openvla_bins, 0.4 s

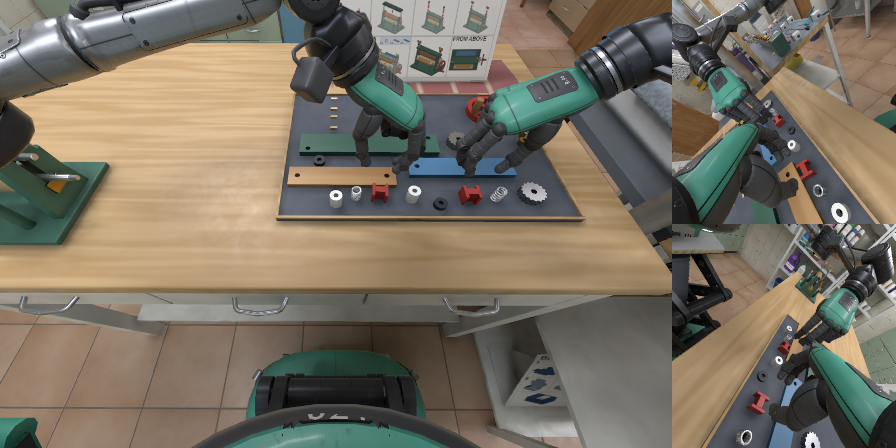R 233 -90 385, -2 49 87, -100 -1 -2, 35, tips 15 22 125, 24 72 125, 6 71 126, -10 40 66, -22 39 60. L 71 -97 384, -2 48 87, -99 -11 3, 32, tips 15 -23 124, 23 -70 125, 7 -70 125, -10 -40 66, -22 -39 59. Base. Head 0 46. Camera 380, 0 -50 -86

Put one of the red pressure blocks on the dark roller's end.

133 138 147 126 130 125 93 128 128 128 128 128 128 128 128 128 128 128 128 128 128 128 128 128 128 128 128 128 85 128 128 128 128 128 128 128 128 128 128 128 128 128 128 128 128 128 128 128 128
